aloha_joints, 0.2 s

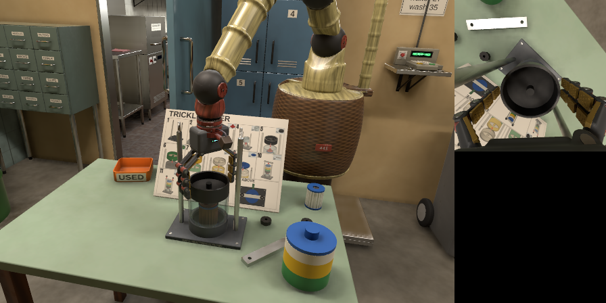R joints 36 43 28 68 0 42 107, 587 -404 135, -1 0 -100, 60 -80 -1, 132. Torso joints 302. Camera 1337 -331 572, -92 -3 -40, -5 100 4
[0.626, 0.744, 0.480, 1.180, -0.006, 0.742, 1.874, 1.00, 0.302]

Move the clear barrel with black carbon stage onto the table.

[0.625, 0.773, 0.492, 1.168, -0.008, 0.706, 1.876, 1.00, 0.302]
